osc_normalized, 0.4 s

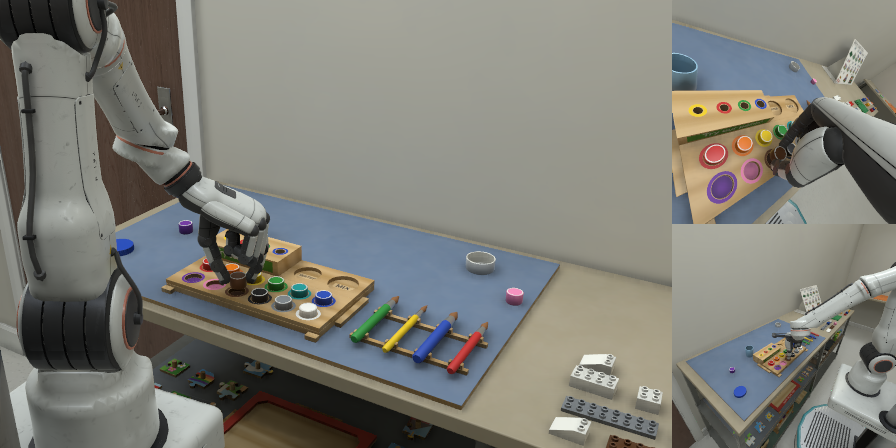R 485 50 65, -1 0 -100, 53 -85 0, 11, tips 22 43 176, 22 89 178, 10 63 90, -15 60 80, -31 59 72. Base. Camera -509 -580 677, 84 37 -41, 41 -91 1

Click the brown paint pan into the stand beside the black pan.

[-0.011, 0.011, -0.033, 0.000, 0.000, 0.000, 1.00, 0.000, 0.000, 0.000, 0.000, 0.000, 0.000, 0.000, 0.000, 0.000, 0.000, 0.000, 0.000, 0.000, 0.000, 0.000, 0.000, 0.000, 0.000]
